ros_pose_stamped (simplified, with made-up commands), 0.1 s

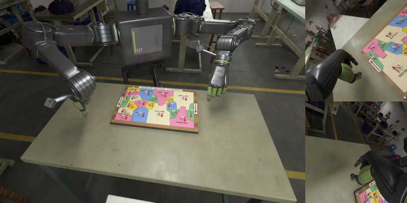R 399 -359 101, -2 -1 -100, -91 -42 2, 15, tips 15 26 124, 15 68 125, 6 44 74, -10 40 66, -22 39 60. L 465 188 101, 2 -2 -100, -81 59 -3, 14, tips 15 -26 124, 15 -68 126, 7 -43 74, -10 -40 66, -21 -39 59. Base. Camera 950 -190 608, -71 17 -69, 26 96 -3
right_pose: {position: {x: 0.3992, y: -0.3595, z: 0.1010}, orientation: {x: 0.842, y: -0.539, z: -0.004, w: 0.009}}
right_gripper: {position: 0.0147}
right_thumb: {thumb_x: 0.0152, thumb_y: 0.0262, thumb_z: 0.1243}
right_index: {index_x: 0.0155, index_y: 0.0679, index_z: 0.1254}
right_middle: {middle_x: 0.0062, middle_y: 0.0439, middle_z: 0.0740}
right_ring: {ring_x: -0.0097, ring_y: 0.0402, ring_z: 0.0661}
right_little: {little_x: -0.0216, little_y: 0.0391, little_z: 0.0597}
left_pose: {position: {x: 0.4646, y: 0.1884, z: 0.1007}, orientation: {x: -0.451, y: 0.892, z: -0.013, w: 0.004}}
left_gripper: {position: 0.0143}
left_thumb: {thumb_x: 0.0152, thumb_y: -0.0262, thumb_z: 0.1244}
left_index: {index_x: 0.0154, index_y: -0.0677, index_z: 0.1257}
left_middle: {middle_x: 0.0066, middle_y: -0.0434, middle_z: 0.0739}
left_ring: {ring_x: -0.0098, ring_y: -0.0401, ring_z: 0.0659}
left_little: {little_x: -0.0212, little_y: -0.0387, little_z: 0.0593}
base: {forward: 0.0000, left: 0.0000, turn_left: 0.000}

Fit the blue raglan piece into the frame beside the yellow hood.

right_pose: {position: {x: 0.3993, y: -0.3593, z: 0.1009}, orientation: {x: 0.842, y: -0.539, z: -0.004, w: 0.009}}
right_thumb: {thumb_x: 0.0152, thumb_y: 0.0257, thumb_z: 0.1243}
right_index: {index_x: 0.0155, index_y: 0.0679, index_z: 0.1247}
right_middle: {middle_x: 0.0062, middle_y: 0.0440, middle_z: 0.0743}
right_ring: {ring_x: -0.0098, ring_y: 0.0402, ring_z: 0.0656}
right_little: {little_x: -0.0214, little_y: 0.0391, little_z: 0.0597}
left_pose: {position: {x: 0.4638, y: 0.1875, z: 0.1006}, orientation: {x: -0.451, y: 0.892, z: -0.013, w: 0.004}}
left_gripper: {position: 0.0141}
left_thumb: {thumb_x: 0.0152, thumb_y: -0.0256, thumb_z: 0.1244}
left_index: {index_x: 0.0153, index_y: -0.0674, index_z: 0.1257}
left_middle: {middle_x: 0.0066, middle_y: -0.0440, middle_z: 0.0733}
left_little: {little_x: -0.0210, little_y: -0.0387, little_z: 0.0594}
base: {forward: 0.0000, left: 0.0001, turn_left: 0.000}
